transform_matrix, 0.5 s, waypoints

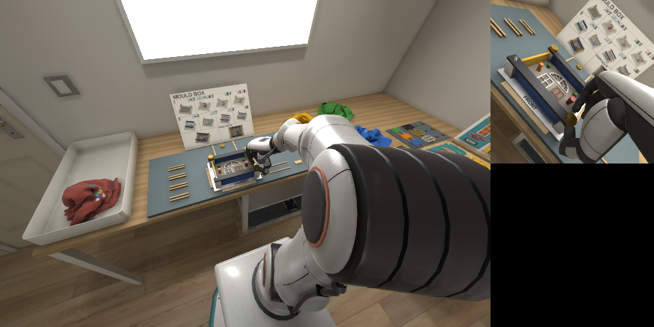R 482 -93 84, 0 -1 -100, 96 29 0, 15, tips 24 40 155, 24 93 157, 9 62 105, -14 57 94, -30 56 85. Base. Camera 15 129 669, 64 -23 -73, -34 -94 0
matrix: -0.292 0.956 0.000 0.482 0.956 0.292 -0.008 -0.093 -0.007 -0.003 -1.000 0.084; gripper: 0.015; thumb: 0.024 0.040 0.155; index: 0.024 0.093 0.157; middle: 0.009 0.062 0.105; ring: -0.014 0.057 0.094; little: -0.030 0.056 0.085
base: 0.000 0.000 0.000

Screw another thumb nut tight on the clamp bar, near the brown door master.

matrix: -0.875 0.483 -0.002 0.483 0.483 0.875 -0.006 -0.092 -0.001 -0.006 -1.000 0.083; gripper: 0.013; thumb: 0.024 0.043 0.154; index: 0.024 0.090 0.156; middle: 0.009 0.062 0.104; ring: -0.014 0.057 0.093; little: -0.030 0.056 0.084
